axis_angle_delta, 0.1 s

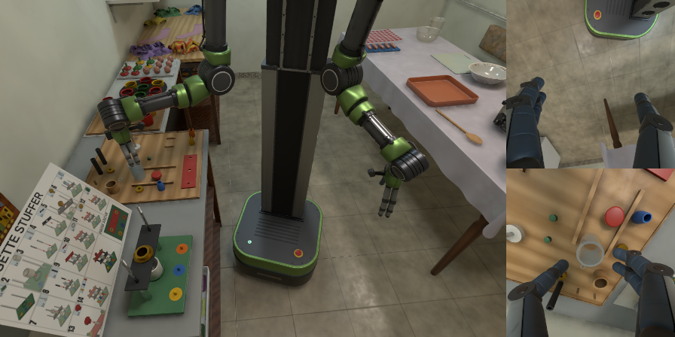R 284 -542 118, 0 0 -100, 65 76 0, 64, tips 0 -41 145, 12 40 147, -12 40 147. L 170 390 24, 0 0 -100, -100 0 0, 126, tips 0 75 145, 12 -74 147, -12 -74 147. Base. Camera 906 117 809, -68 -20 -70, -26 96 -2

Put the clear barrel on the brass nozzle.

right position: 0.1 0.0 -2.7; gripper: 6.4; thumb: 0.0 0.1 0.1; index: 0.0 0.1 0.0; middle: 0.0 0.0 0.0
left position: 0.0 0.0 0.0
base: 0.0 0.0 0.0
